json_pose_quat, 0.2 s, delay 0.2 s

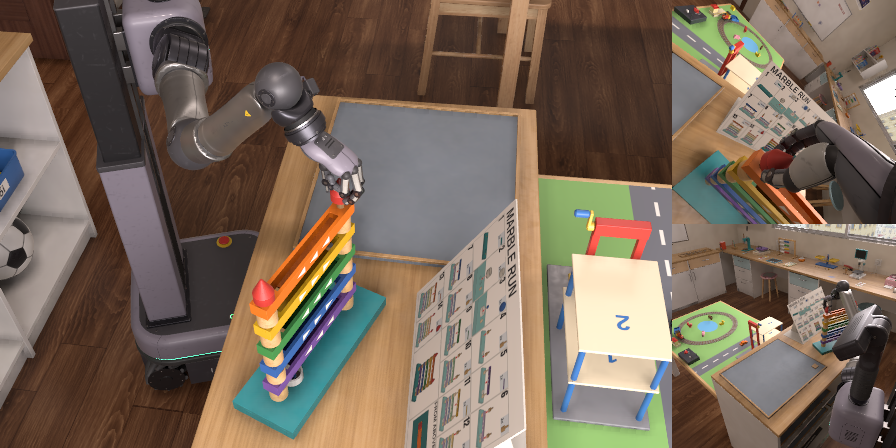R 309 -642 1126, -3 2 -100, 76 -64 -4, 23, tips 14 20 106, 18 56 106, 3 55 106, -9 34 56. Base. Camera 166 -1529 1961, 10 70 -71, 98 -18 -3
{"arm": {"position": [0.309, -0.642, 1.126], "rotation": [0.016, -0.906, -0.422, 0.009], "gripper": 0.023, "thumb": [0.014, 0.020, 0.106], "index": [0.018, 0.056, 0.106], "middle": [0.003, 0.055, 0.106], "ring": [-0.009, 0.034, 0.056]}, "base": [0.000, 0.000, 0.000]}

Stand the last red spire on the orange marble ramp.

{"arm": {"position": [0.309, -0.643, 1.118], "gripper": 0.009, "thumb": [0.015, 0.042, 0.100], "index": [0.017, 0.044, 0.102], "middle": [0.004, 0.047, 0.102], "ring": [-0.009, 0.033, 0.056]}}
